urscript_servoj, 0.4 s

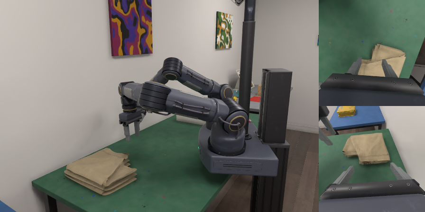R joints -39 74 -79 99 -74 -86 -126, 563 -106 997, 35 66 -67, 88 -47 0, 110. L joints 24 62 66 91 111 -89 -146, 487 116 999, -6 3 -100, 40 92 0, 60. Torso joints 587. Base. Camera 192 1176 1416, 15 -96 -24, -99 -15 -2
servoj([-0.6885, 1.2849, -1.3840, 1.7210, -1.2952, -1.5083, -2.2054]) # right
rq_move(1) # right
servoj([0.4229, 1.0747, 1.1597, 1.5914, 1.9364, -1.5491, -2.5445]) # left
rq_move(115) # left
set_torso([0.587])
set_base([0.000, 0.000, 0.0000])

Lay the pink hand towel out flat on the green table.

set_base([-0.059, -0.074, -0.0691])
